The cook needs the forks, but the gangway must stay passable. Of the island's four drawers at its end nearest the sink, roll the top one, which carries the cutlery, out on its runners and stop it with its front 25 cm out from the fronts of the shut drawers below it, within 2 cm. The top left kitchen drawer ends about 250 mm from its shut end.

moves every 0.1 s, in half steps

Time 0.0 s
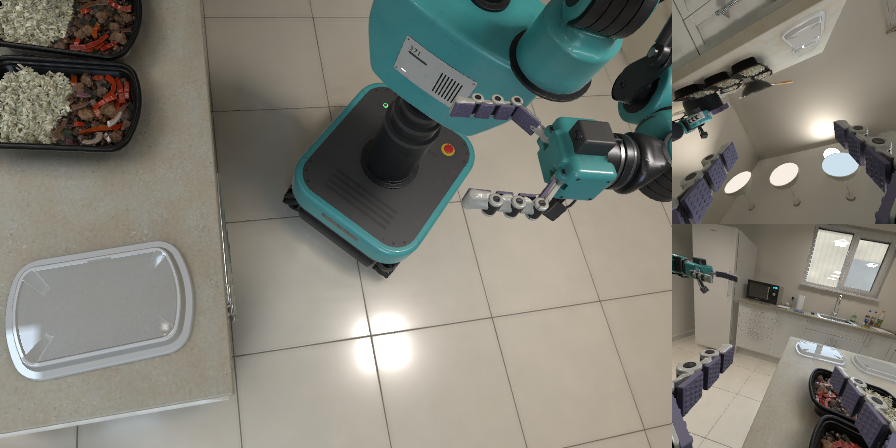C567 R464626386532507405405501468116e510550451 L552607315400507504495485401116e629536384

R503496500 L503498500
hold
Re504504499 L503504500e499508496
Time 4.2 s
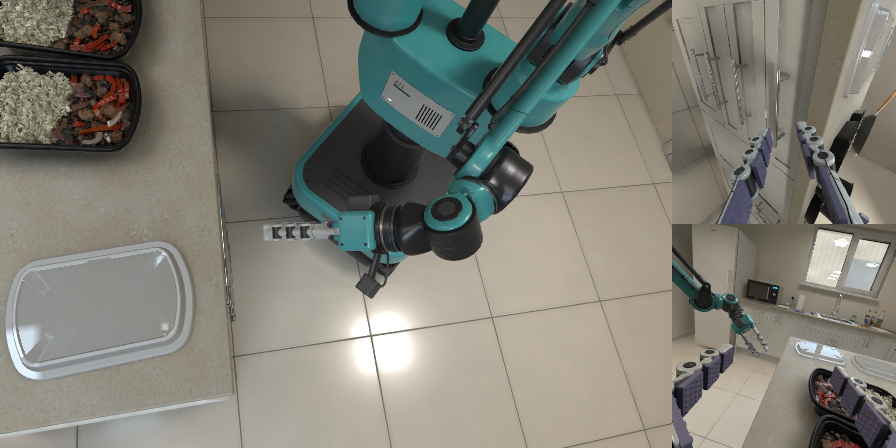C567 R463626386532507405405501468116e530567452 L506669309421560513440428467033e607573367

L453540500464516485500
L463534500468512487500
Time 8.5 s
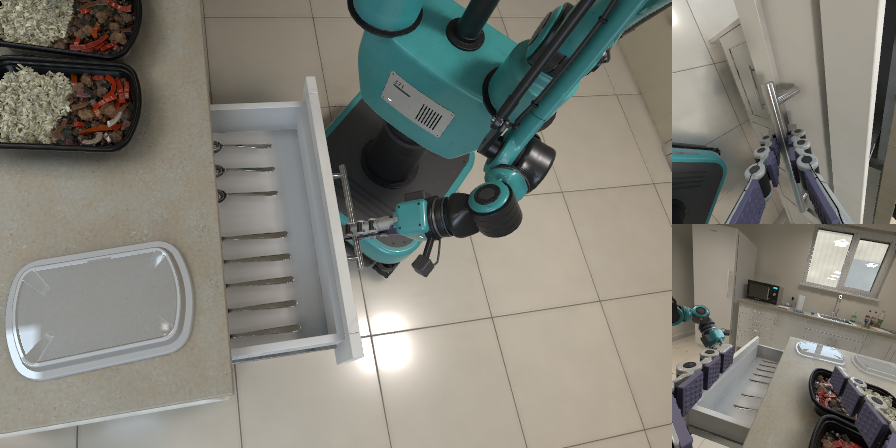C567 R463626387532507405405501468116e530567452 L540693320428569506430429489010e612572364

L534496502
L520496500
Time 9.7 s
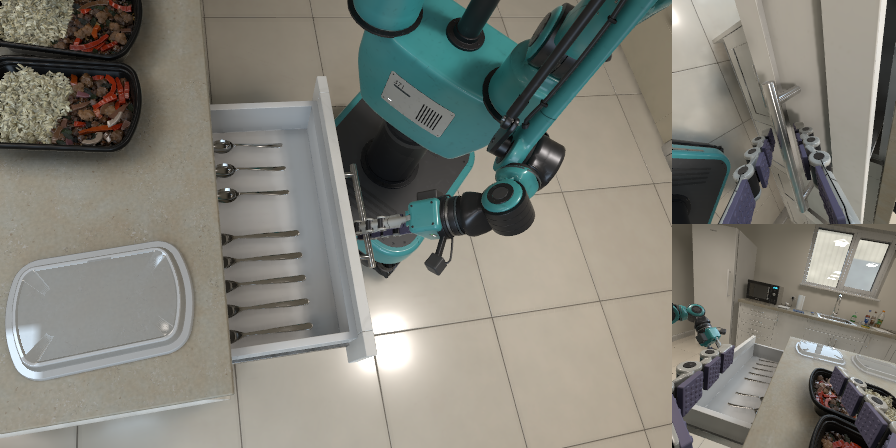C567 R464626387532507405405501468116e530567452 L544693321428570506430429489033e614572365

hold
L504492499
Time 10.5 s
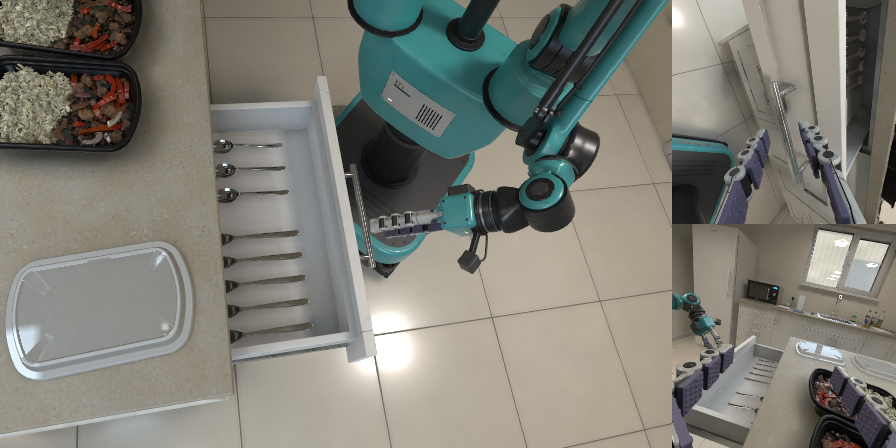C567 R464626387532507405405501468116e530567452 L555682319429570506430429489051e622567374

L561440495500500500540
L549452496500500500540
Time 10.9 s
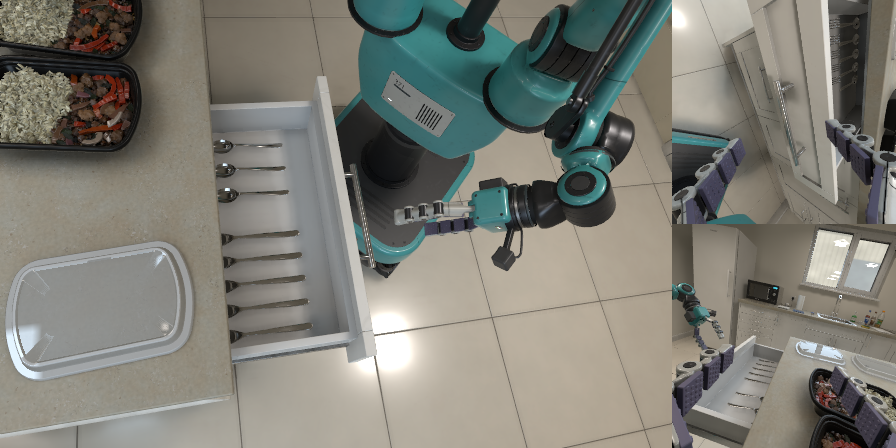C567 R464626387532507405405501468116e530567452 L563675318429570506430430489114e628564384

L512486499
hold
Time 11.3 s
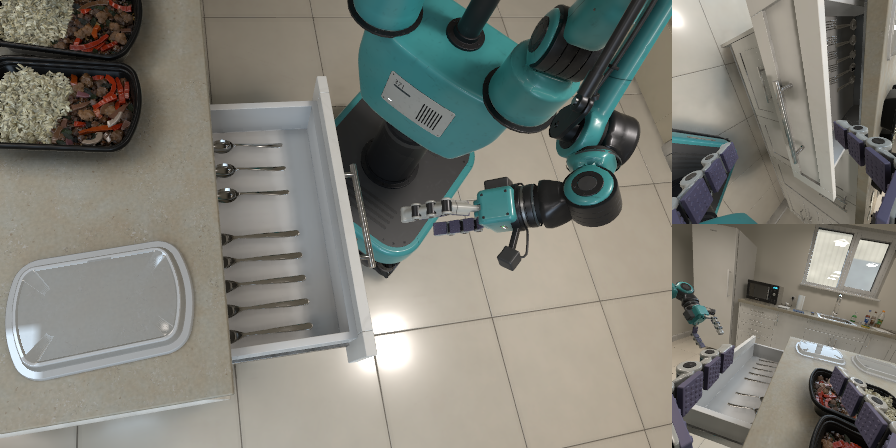C567 R464626386532507405405501468116e530567452 L564674318428569507430429489116e628563385

hold
hold
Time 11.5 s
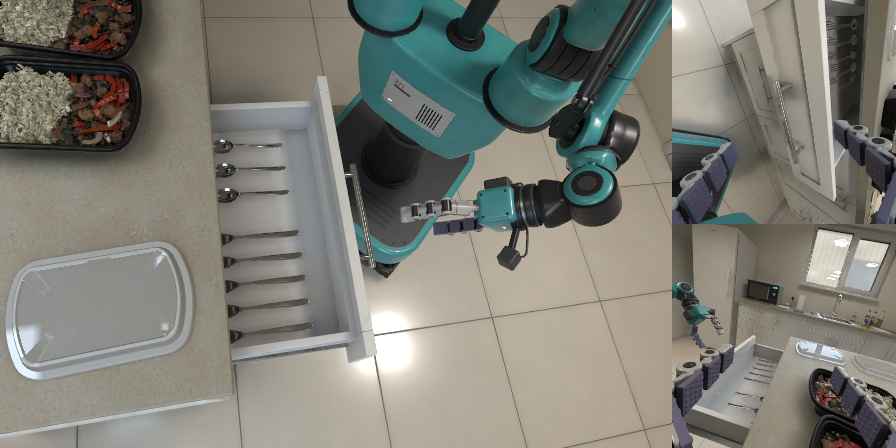C567 R464626386532507405405501468116e530567452 L564674318428569506430429489116e628563386

hold
L503496500
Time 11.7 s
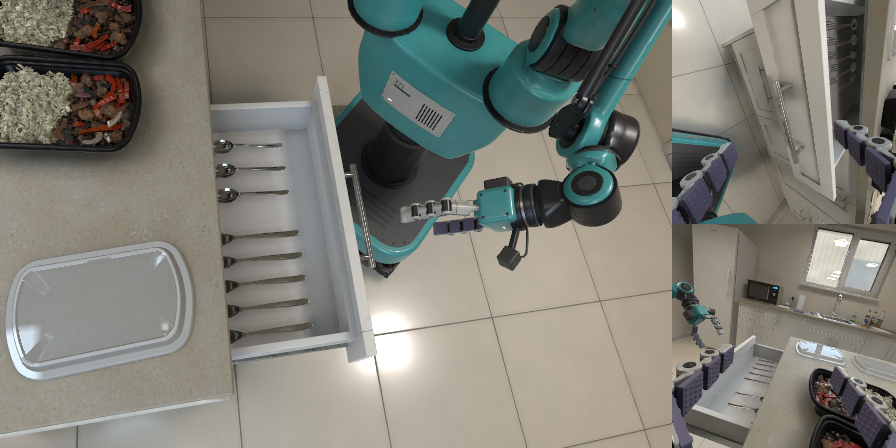C567 R464626386532507405405501468116e530567452 L564674318428569506430429489116e628563386

hold
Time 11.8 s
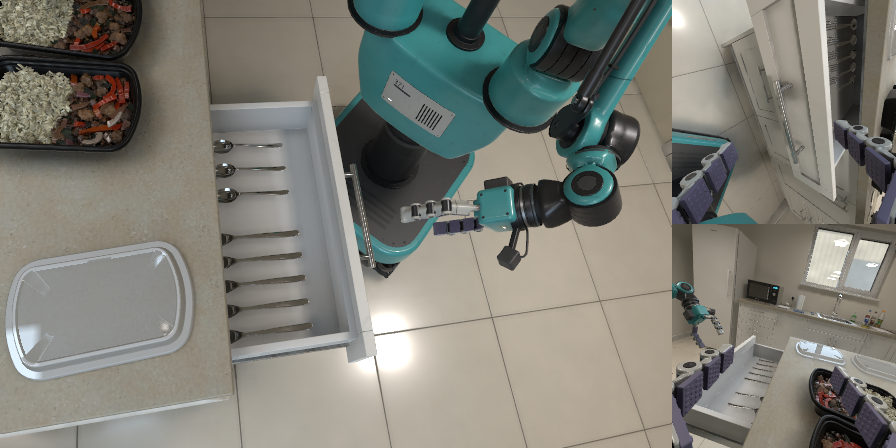C567 R464626386532507405405501468116e530567452 L564674318428569507430429489116e628563386

hold
L503496500
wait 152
done
